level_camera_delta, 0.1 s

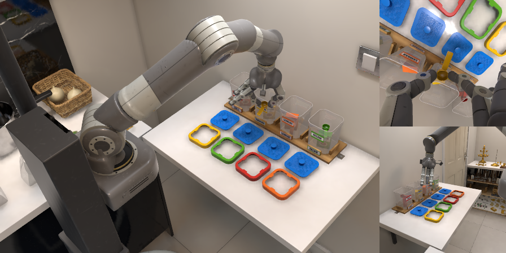R 168 1022 1222, -1 99 13, -96 -4 28, 22, tips 0 -25 176, 30 118 163, 0 21 178, -30 112 167. Camera 1193, -8 67 74, 99 11 0

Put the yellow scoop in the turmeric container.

R519482557504489500485t500502499i500500500m500497499r500506495
